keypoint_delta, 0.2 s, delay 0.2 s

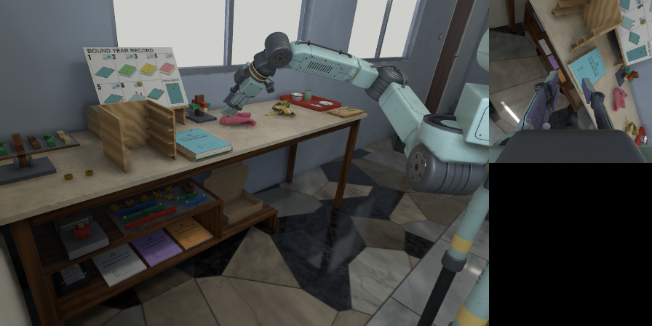R -36 243 962, -53 74 41, -13 -55 83, 41. Base. Camera 521, 3 42 91, 100 -6 0

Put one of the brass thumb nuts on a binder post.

R499501500500499501500500501 B569465544
